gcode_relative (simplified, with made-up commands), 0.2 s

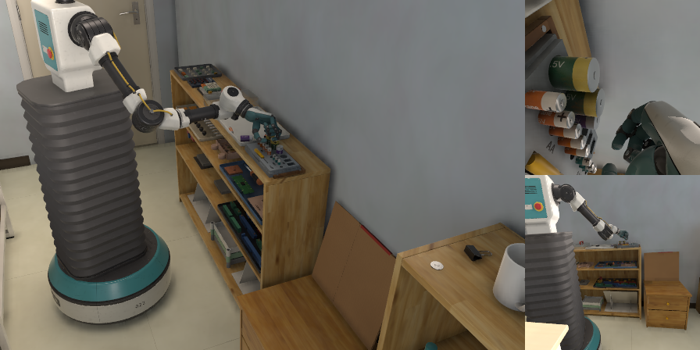R 411 -662 949, -28 -72 -63, 90 -42 8, 7, tips 18 31 107, 18 63 108, 6 43 74, -10 40 65, -22 39 59. Base. Camera -646 -1823 1723, 57 65 -50, 76 -65 3

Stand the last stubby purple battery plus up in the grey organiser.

G91 G1 X1.3 Y3.4 Z0.4 A0.0 B0.0 C-0.2 S7.2
